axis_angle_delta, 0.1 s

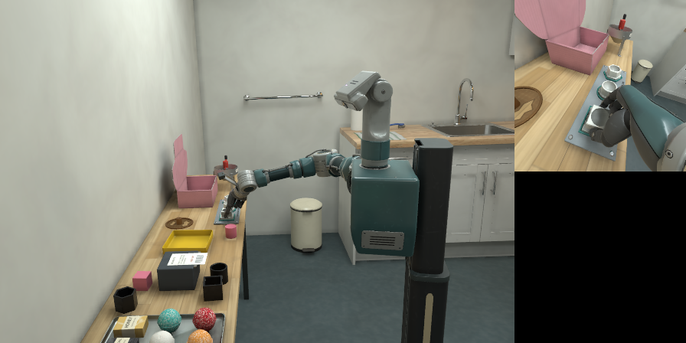R 634 -483 855, 44 8 -90, 20 -98 1, 25, tips 14 19 124, 15 72 125, 6 45 62, -10 42 56, -22 42 51. Base. Camera 109 1133 1501, 22 -94 -27, -97 -22 -4

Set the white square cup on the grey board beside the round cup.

position: 0.0 -0.1 -0.4; rotation: 0.64 -0.74 0.21 0.1; gripper: 1.0; thumb: 0.1 1.7 -0.3; index: 0.2 -1.7 -0.4; middle: 0.0 -0.1 0.1; ring: 0.0 0.0 0.0; little: 0.1 0.0 0.0
base: 0.0 0.0 0.0
